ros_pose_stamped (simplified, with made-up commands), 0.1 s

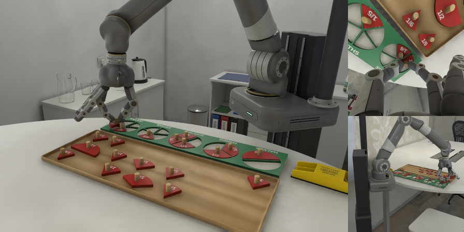R 598 -14 53, 6 0 -100, 100 0 6, 9, tips 0 -18 176, 30 118 163, 0 15 178, -30 116 165. Base. Camera 666 904 393, -26 -90 -35, -96 27 1
pose: {position: {x: 0.5982, y: -0.0138, z: 0.0534}, orientation: {x: 0.708, y: 0.706, z: 0.022, w: 0.023}}
gripper: {position: 0.0093}
thumb: {thumb_x: 0.0000, thumb_y: -0.0180, thumb_z: 0.1759}
index: {index_x: 0.0303, index_y: 0.1184, index_z: 0.1625}
middle: {middle_x: 0.0000, middle_y: 0.0147, middle_z: 0.1779}
ring: {ring_x: -0.0303, ring_y: 0.1158, ring_z: 0.1645}
base: {forward: 0.0000, left: 0.0000, turn_left: 0.000}

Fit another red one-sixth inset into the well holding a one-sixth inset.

pose: {position: {x: 0.5982, y: -0.0138, z: 0.0512}, orientation: {x: 0.705, y: 0.709, z: 0.013, w: 0.017}}
gripper: {position: 0.0065}
thumb: {thumb_x: 0.0000, thumb_y: -0.0167, thumb_z: 0.1748}
index: {index_x: 0.0303, index_y: 0.1218, index_z: 0.1595}
middle: {middle_x: 0.0000, middle_y: 0.0133, middle_z: 0.1777}
ring: {ring_x: -0.0303, ring_y: 0.1211, ring_z: 0.1594}
base: {forward: 0.0001, left: 0.0000, turn_left: 0.000}
